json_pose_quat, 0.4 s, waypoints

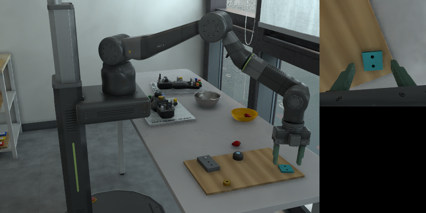R 541 -539 46, 0 0 -100, 95 -33 -1, 69. Base. Camera -165 -1411 637, 26 90 -35, 96 -28 0
{"arm": {"position": [0.541, -0.539, 0.046], "rotation": [0.003, -0.814, -0.580, 0.001], "gripper": 0.069}, "base": [0.000, 0.000, 0.000]}

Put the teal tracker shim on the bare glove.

{"arm": {"position": [0.541, -0.540, 0.043], "rotation": [0.000, -0.815, -0.579, 0.001]}}
